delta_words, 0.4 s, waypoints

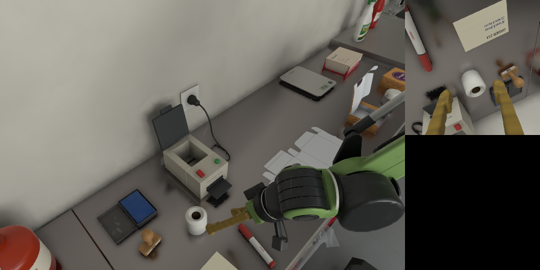R 50 623 352, -46 84 27, -75 -21 -62, 70. Camera 1631, 0 69 73, 100 1 0

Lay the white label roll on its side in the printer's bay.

R left 14 down 36 away 5 tipaway 19 ccw 7 tipleft 1
